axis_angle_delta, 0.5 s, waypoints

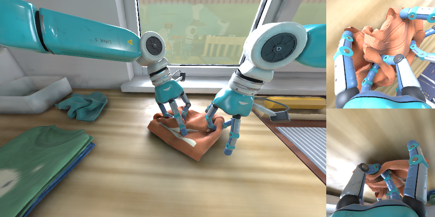R 409 -152 30, 5 16 -98, -3 99 16, 0, tips 0 -8 122, 76 0 122, 0 6 119, -76 0 122. L 451 -53 29, -21 -42 -88, 11 -91 41, 1, tips 0 9 121, 77 0 121, 0 -5 119, -83 0 119. Base. Head 0 35. Camera 165 0 268, 82 0 -58, 0 -100 0

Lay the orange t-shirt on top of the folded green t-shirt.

right gripper: 0.0; thumb: 0.0 1.8 -1.2; index: 0.0 0.0 0.0; middle: 0.0 -2.0 -1.5; ring: 0.0 0.0 0.0
left position: -1.8 0.8 -0.1; rotation: 0.04 0.02 1.00 7.5; gripper: 0.0; thumb: 0.0 -1.7 -1.1; index: -0.2 0.0 0.1; middle: 0.0 2.2 -1.7; ring: -0.2 0.0 -0.2
base: 0.0 0.0 0.0
head: 0.0 0.1
